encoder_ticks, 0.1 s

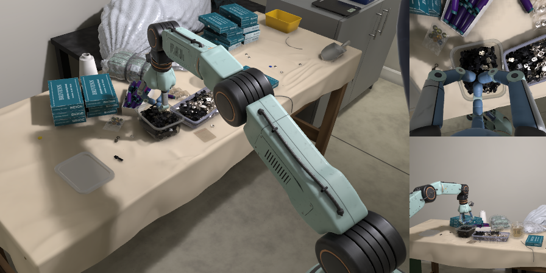R joints 60 54 37 12 73 124, 376 -617 90, 10 -15 -98, -99 7 -11, 8, tips 0 -13 133, 8 5 131, -12 7 131. Torso joints 90. Camera 315 438 796, -7 -78 -62, -100 4 7
2727,2660,2464,2181,2877,3462,8,0,-13,133,8,5,131,-12,7,131,90

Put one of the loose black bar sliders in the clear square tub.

2720,2728,2365,2177,2934,3475,0,0,-11,131,8,4,131,-10,4,130,90
